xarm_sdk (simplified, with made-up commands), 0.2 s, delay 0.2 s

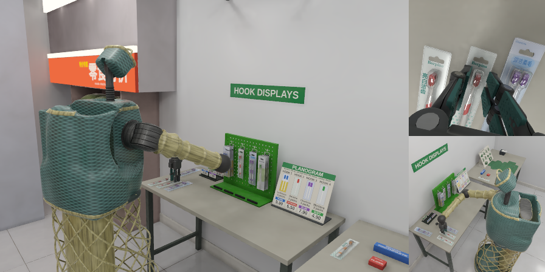R 668 44 32, 0 0 -100, -29 -96 0, 29. Base. Camera -1027 -1177 798, 85 49 -21, 50 -86 2
arm.set_servo_cartesian([668.3, 43.9, 32.1, -179.8, -0.2, -16.6])
arm.set_gripper_position(222)
base.move(0.0, 0.0, 0.0)

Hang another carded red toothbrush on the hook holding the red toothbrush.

arm.set_servo_cartesian([667.9, 44.4, 21.1, -179.8, -0.2, -16.6])
